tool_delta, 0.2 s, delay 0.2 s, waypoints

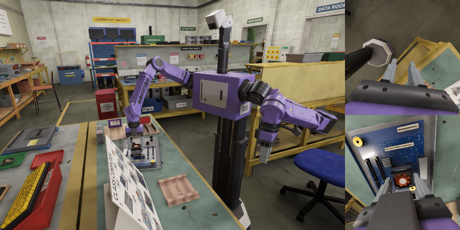R -218 532 967, 0 100 0, -99 0 -12, 61. L 363 423 659, 0 100 0, -63 0 -78, 33. Base. Camera 599, -1 34 94, 100 2 0

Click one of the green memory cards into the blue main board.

R500500494499500501500 L499499500500500501500 B500500500
